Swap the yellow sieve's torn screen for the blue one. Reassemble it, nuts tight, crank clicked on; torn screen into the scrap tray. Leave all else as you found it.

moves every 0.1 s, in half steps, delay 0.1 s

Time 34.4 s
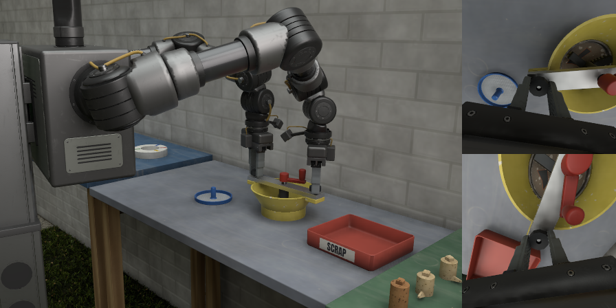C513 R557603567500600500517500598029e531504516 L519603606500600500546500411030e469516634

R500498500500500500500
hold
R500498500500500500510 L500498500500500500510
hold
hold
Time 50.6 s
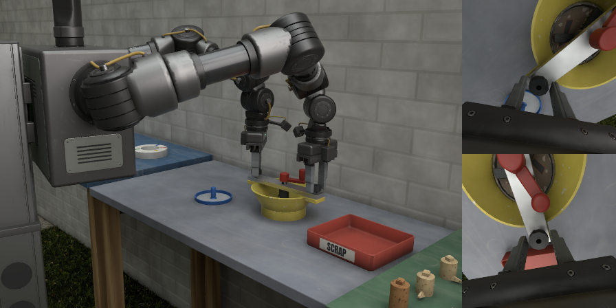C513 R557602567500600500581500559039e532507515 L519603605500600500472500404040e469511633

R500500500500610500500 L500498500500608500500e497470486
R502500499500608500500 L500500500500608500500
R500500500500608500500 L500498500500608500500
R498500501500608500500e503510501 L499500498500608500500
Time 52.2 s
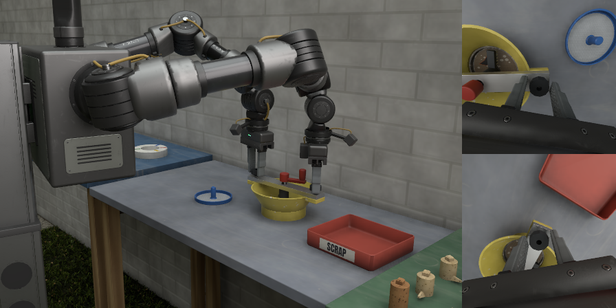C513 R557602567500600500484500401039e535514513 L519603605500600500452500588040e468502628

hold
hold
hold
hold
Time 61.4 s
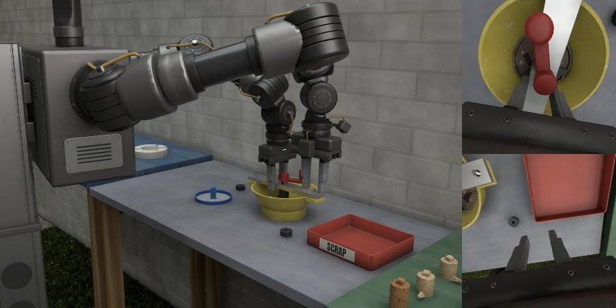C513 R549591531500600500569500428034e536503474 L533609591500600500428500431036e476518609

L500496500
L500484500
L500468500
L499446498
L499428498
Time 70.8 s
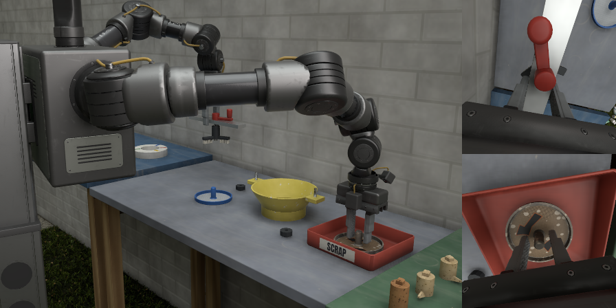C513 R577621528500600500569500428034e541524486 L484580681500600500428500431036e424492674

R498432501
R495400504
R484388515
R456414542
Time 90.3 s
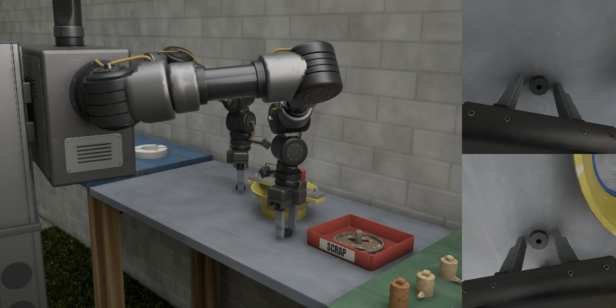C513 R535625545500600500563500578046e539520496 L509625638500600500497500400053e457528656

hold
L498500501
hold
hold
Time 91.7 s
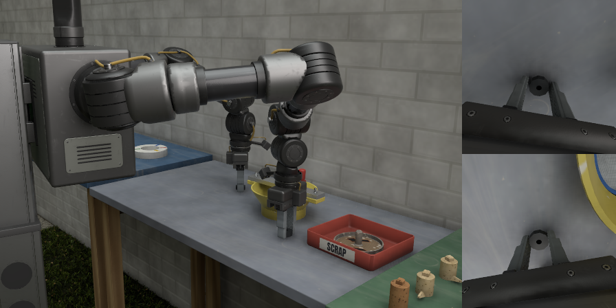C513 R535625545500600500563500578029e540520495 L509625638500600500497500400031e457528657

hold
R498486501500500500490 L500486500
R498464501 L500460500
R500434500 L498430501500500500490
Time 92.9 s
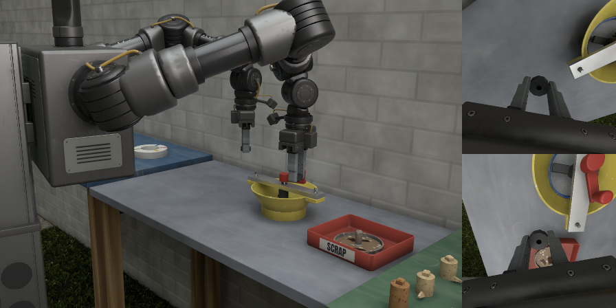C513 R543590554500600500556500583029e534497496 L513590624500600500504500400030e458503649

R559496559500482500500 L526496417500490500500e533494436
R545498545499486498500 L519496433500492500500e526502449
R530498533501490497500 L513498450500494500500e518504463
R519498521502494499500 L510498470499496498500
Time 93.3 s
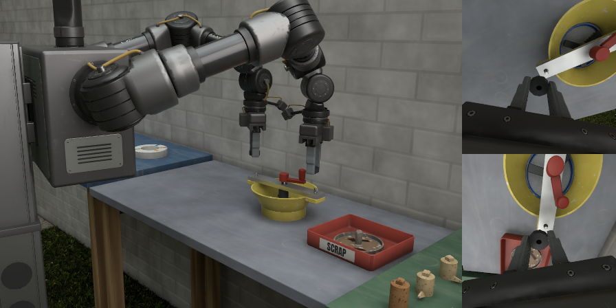C513 R555589565500600499546501589029e531498510 L518589608500600500511500401030e465502635

hold
L501500497
hold
R500500500
R500510500 L498508501
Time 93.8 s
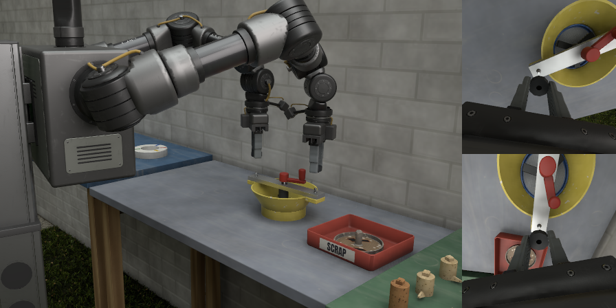C513 R556589567500600500544500590029e530499513 L519589605501600500512500401030e466502633

R500526500 L498524501
R500538500 L498538501
R502542499 L500544500
R502538499 L500540500
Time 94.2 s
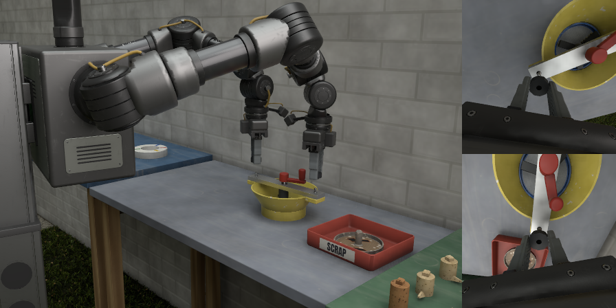C513 R556595567500600500544500590029e531502514 L519595605500600500512500401030e467505633

R499534498 L499534498
R499526498 L500526500
R497522499 L498520501
R500514500 L500514500
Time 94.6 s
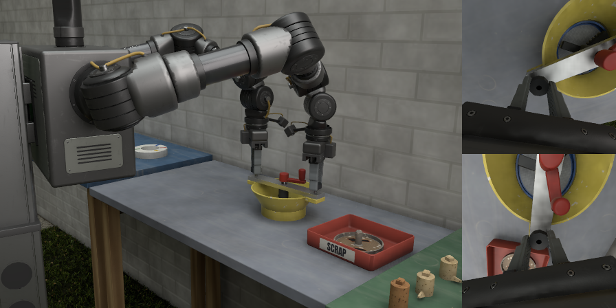C513 R556601566500600500544500590029e532506514 L519602605500600500512500401030e468510633

hold
hold
R501502502500546500500 L500502500501546502500e499484492
R501504502500594500500 L500502500500594500500
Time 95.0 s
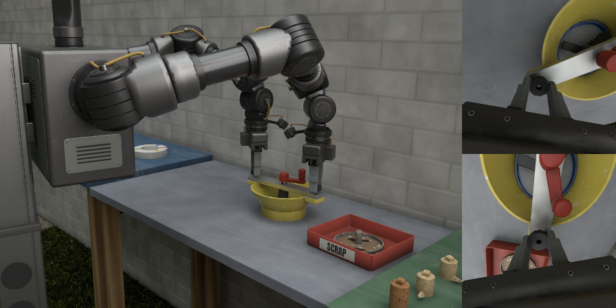C513 R556602567500600500547500588029e533507514 L519603605501600500509500400030e469511633

R500504500500616500500 L500502500500616500500
R500504500500620500500 L500502500500620500500e499470481
R500504500500620500500 L500502500500620500500
R500504500500620500500e503512501 L500502500502618499500
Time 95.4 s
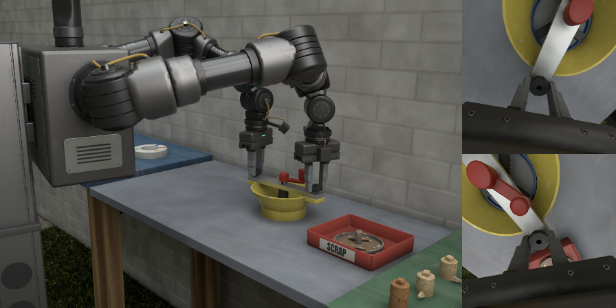C513 R556602567500600500597500526029e534512513 L519603605500600500433500426030e468506631

R500504500500620500500 L500502500502618499500e501490491
R500504500500620500500e499504503 L500502500500618500500e502502499
R500504500498620501500e498498505 L500502500500618500500e500506504
R500504500500620500500e500500504 L500502500501618497500e501504502
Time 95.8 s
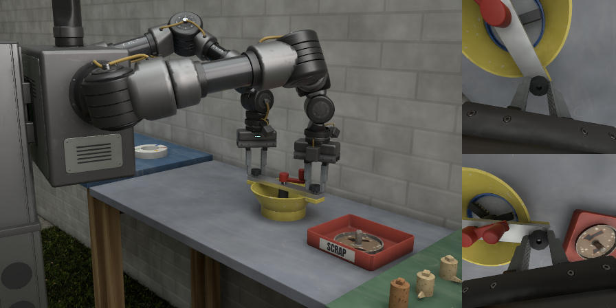C513 R556602567500600500583500444029e535514512 L519603605500600500400500502030e468503628

R500504500500620500500e499502503 L500502500500618500500e500500500
R500504500498620501500e501504502 L502502499499618498500e500500500
R500504500500620500500e501504502 L500502500499620498500e501502502
R500504500500622500500e500502500 L501502502499620498500e502500499
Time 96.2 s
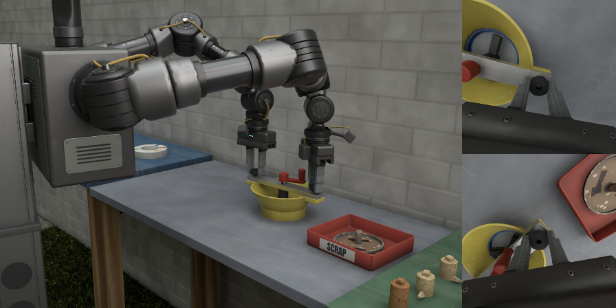C513 R556603567501600500513500401029e535514513 L519603605499600500435500576030e468503628

R500504500501622502500e499502503 L501502502499620498500e501500502
R500504500501622502500e500500500 L501502502499620498500e500504504
R500504500500620500500e500502500 L501502502499618498500e500504504
R500504500500618500500e502504499 L501502502499618498500e499500503
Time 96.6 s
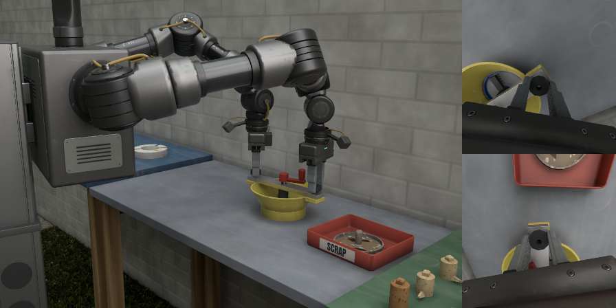C513 R556603567500600500433500426029e535514513 L519603605500600500516500599030e468503628

R500504500501618502500e502502499 L501502502500618500500e500500500
R500504500501620502500 L501502502500618500500e499500503
R500504500500622500500e501504497 L501502502500620500500e499502503
R500504500500622500500e500496500 L501502502500620500500e499502503
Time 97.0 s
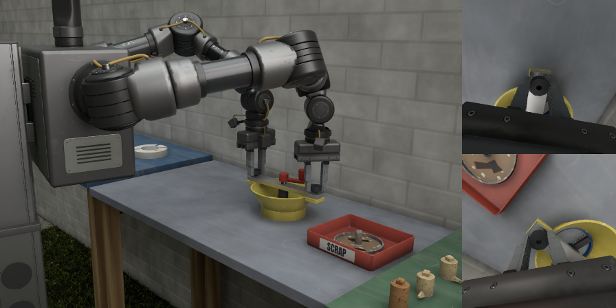C513 R556603567500600500400500501029e535515513 L519603605500600500585500553030e468503628

R500504500500620500500e501500497 L501502502500618500500e499500503
R500504500500620500500e501500497 L501502502500620500500
R502504499500620500500 L501502502500618500500
R502504499500614500500e504516494 L500502500500612500500
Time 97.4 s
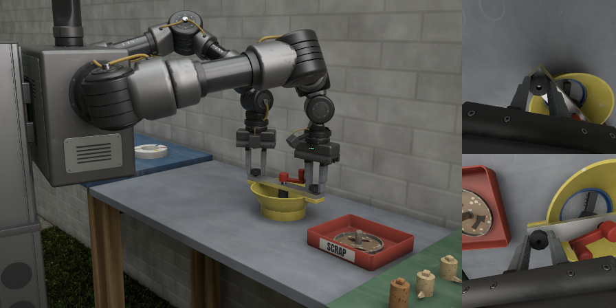C513 R556603567500600500435500576029e535514513 L519603605500600500596500471030e468502628

R502504499500572500500 L500502500500570500500
L500502500500528500500
R502504499500506500500
hold
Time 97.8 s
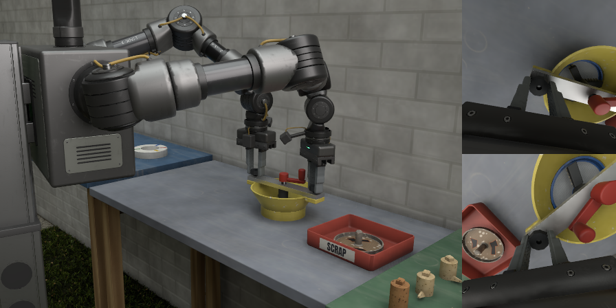C513 R556603567500600500472500596029e535516512 L519603605500600500575500434030e468499625

hold
R500500500
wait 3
R500500500500500500510 L502502499500500500510
hold
hold
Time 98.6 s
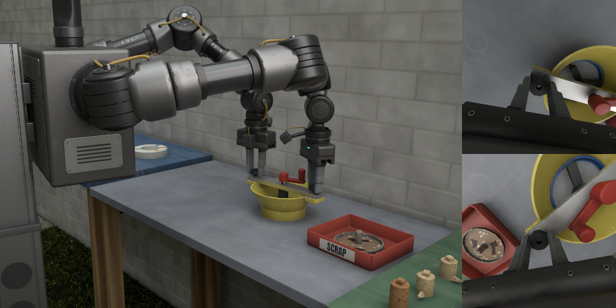C513 R556603567500600500473500596029e535516512 L519603605500600500575500434030e468499625

hold
R500500500500496500500 L500500500500496500500
R500500500500462500500 L498498501500460500500
R500500500500416500500 L498498501500414500500
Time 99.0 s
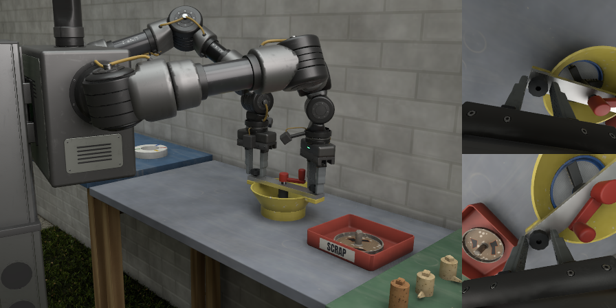C513 R556603567500600500472500596039e535516512 L519603605500600500576500435040e468499625

R501500502500388500500 L500498500500388500500
R500500500500378500500e492472507 L500500500500380500500
R500500500500378500500 L500500500500378500500
R499500498500378500500 L500500500500378500500
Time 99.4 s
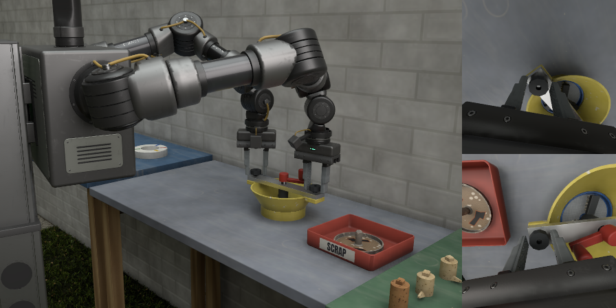C513 R557603567500600500416500555039e534512513 L519603605500600500600500500040e468504628

R498500501500380500500 L500500500500380500500
R500500500500380500500 L500500500500380500500
R500500500500378500500e498494501 L500502500500378500500
R500500500500380500500e503506497 L498500501500380500500
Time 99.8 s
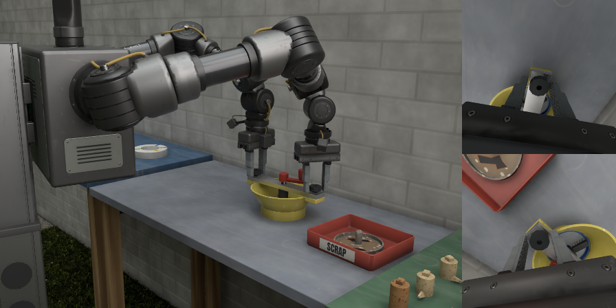C513 R556603567500600500404500470039e533508515 L519603605500600500564500577040e469510632

R500500500500382500500 L498500501500382500500e500512506
R500500500500380500500e500500500 L500500500500380500500e500500500
R498498501500378500500e501506497 L500498500500378500500e500498500
R499500498500378500500e503504497 L499498498500378500500e499496498
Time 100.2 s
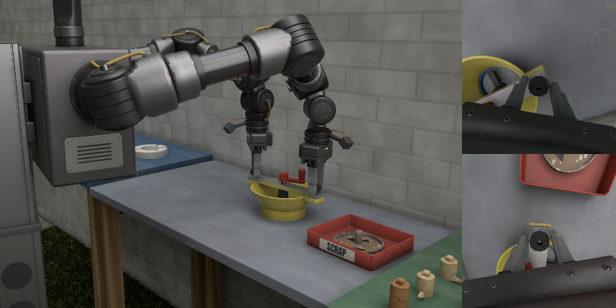C513 R556603567500600500460500408039e533508515 L519603605500600500483500599040e469513634

R501500497500378500500e500498500 L500500500500380500500e500500500
R500500500500378500500e500498500 L500500500500380500500e500502500
R498500501500380500500 L500502500500378500500e500502500
R498500501500380500500e498498501 L500500500500378500500e502500499
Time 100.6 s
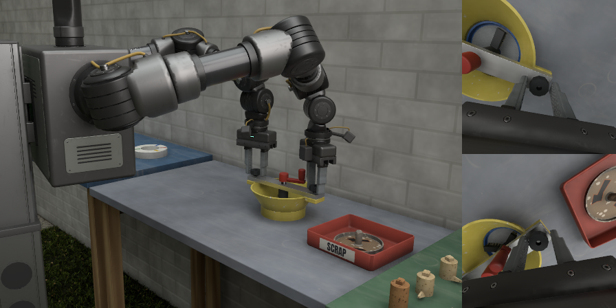C513 R557603567500600500545500411039e533508514 L519603605500600500414500551040e469513634

R500498500500380500500e503506497 L499498498500380500500e499498498
R502500499500380500500e503506497 L499498498500380500500e500502500
R500500500500380500500e500498500 L500500500500380500500e500502500
R500500500500380500500e500500500 L501502502498380501500e500498500
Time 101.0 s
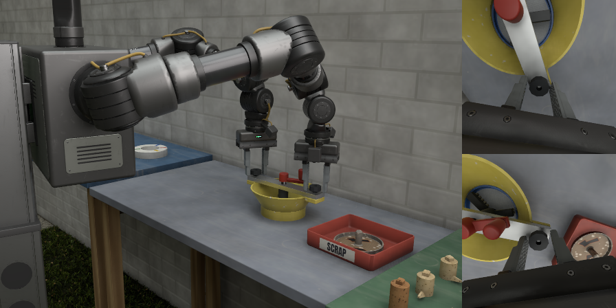C513 R557603567500600500597500477039e533508514 L519603605500600500406500466040e469513634

R498498501500378500500e500502500 L499500503498378501500e501500502
R500500500500380500500 L500498500500380500500e500502500
R500500500500380500500 L499500498500380500500e501498497
R500498500500382500500e493482509 L499500498500384500500
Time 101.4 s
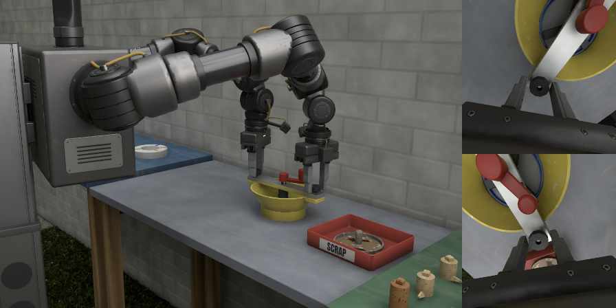C513 R556603567501600500581500559039e533507515 L519603605500600500465500406040e469513634

R498498501500418500500 L498498501500418500500
R500500500500464500500 L498500501500462500500
R500500500
hold
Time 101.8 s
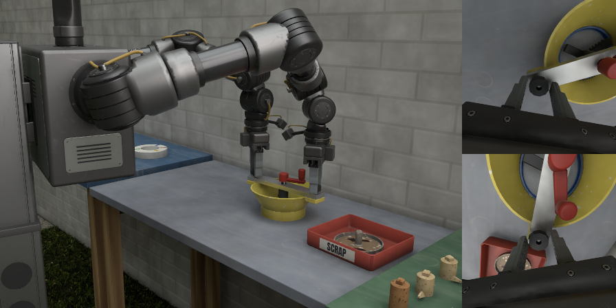C513 R556603567500600500535500594039e531505516 L519603605500600500522500403040e469515635

R500500500500500500483 L500500500500502500483
hold
R500500500
hold
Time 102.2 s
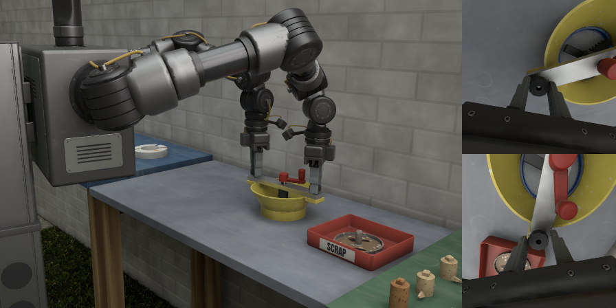C513 R556603567500600500534500594031e531505516 L519603605500600500522500402030e469515635

R500500500500504500500 L500500500500502500500
R500500500500540500500 L500500500500538500500e500486494
R500500500500586500500 L500500500500586500490
R500500500500614500490 L500500500500614500500
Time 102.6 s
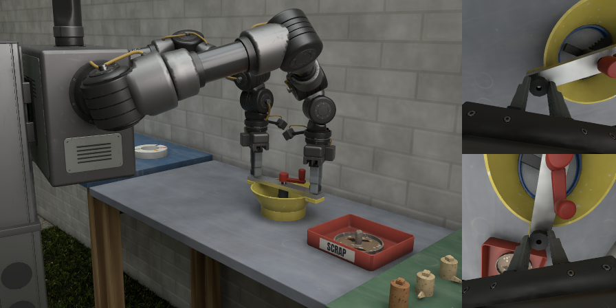C513 R556603567500600500544500590029e532505515 L519603605500600500513500401030e469514634

R500500500500620500500 L500500500500620500500e499468485
R500500500500622500500 L500500500500622500500
R500500500500622500500 L500500500500622500500
R500500500500620500500 L500500500500620500500
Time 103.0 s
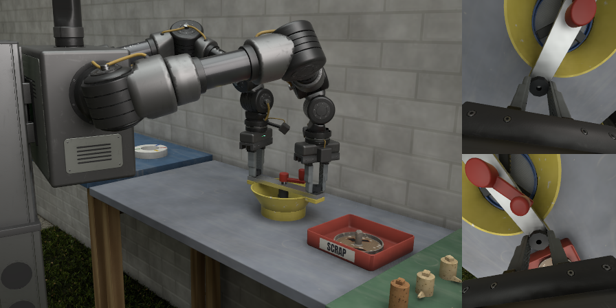C513 R556603567500600500596500528029e534511513 L519603605500600500435500424030e468508631

R500500500500620500500e503510497 L500500500500622500500
R500500500500622500500 L500500500500622500500e499482487
R500500500500622500500e500500500 L500500500500622500500e500494496
R500500500500622500500e500500500 L500500500500620500500e501504502
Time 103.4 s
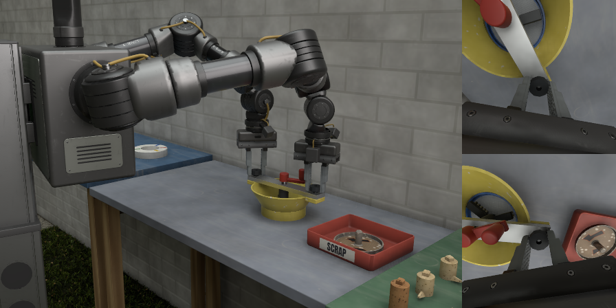C513 R556603567500600500583500445029e535514513 L519603605500600500400500501030e468503628

R500500500500622500500e500498500 L500500500500622500500e499502503
R500500500500620500500e500498500 L500500500500620500500e499498498
R500500500500620500500e500500500 L500500500499622498500e500498500
R500500500500622500500e500500500 L500500500499622498500e500500500
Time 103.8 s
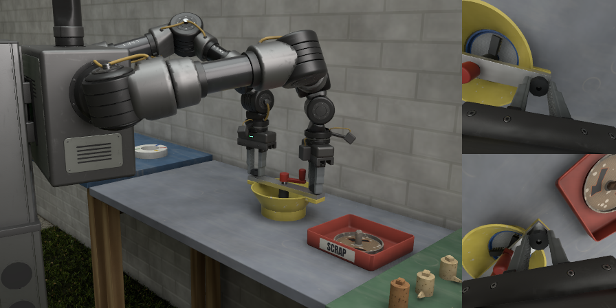C513 R556603567500600500500500400029e535514513 L519603605499600500445500584030e469503628

R500500500500622500500e500502500 L500500500499620498500e499500503
R500500500500622500500e500502500 L500500500499622498500e499500503
R500500500500622500500e500498500 L500500500499622498500e500502504
R500500500500622500500e500500500 L500500500499622498500e500502504
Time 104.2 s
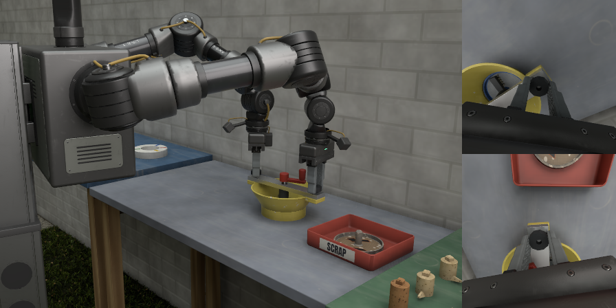C513 R556603567500600500431500427029e535515513 L519603605499600500518500598030e469503628

R499500498500622500500e500500500 L500500500499622498500e500502504
R499500498500622500500e500500500 L500500500499622498500e499500503
R499500498500620500500e500502500 L500500500500622500500e499500503
R500500500500620500500e501500502 L499500498500620500500e499500503
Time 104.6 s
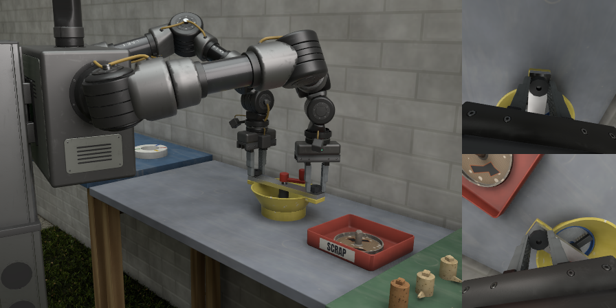C513 R556603567500600500400500506029e535514512 L519603605500600501587500549030e468503628

R500500500500622500500e500500504 L499500498498620501500
R500500500500620500500e501502502 L499500498500620500500e498484490
R500500500500618500500 L499500498500618500500
R500500500500582500500 L500500500500582500500
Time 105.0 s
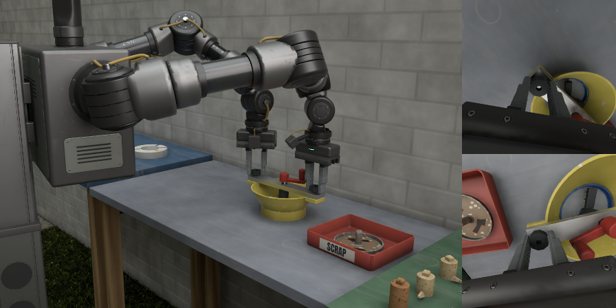C513 R557603567500600500440500580029e535515512 L519603605500600500594500466030e468502627

R498500501500536500500 L500500500500536500500
L500500500500508500500
hold
hold
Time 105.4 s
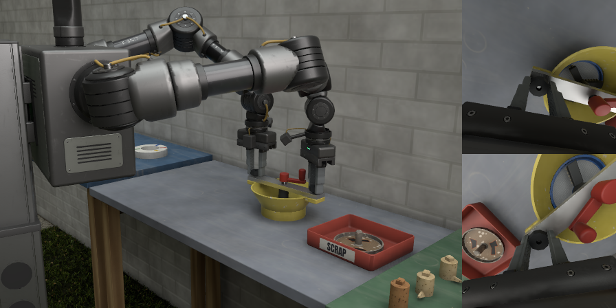C513 R557603567500600500473500596029e535517512 L519603605500600500575500434030e468500625

R498500501500500500510 L500500500500500500510
hold
hold
hold
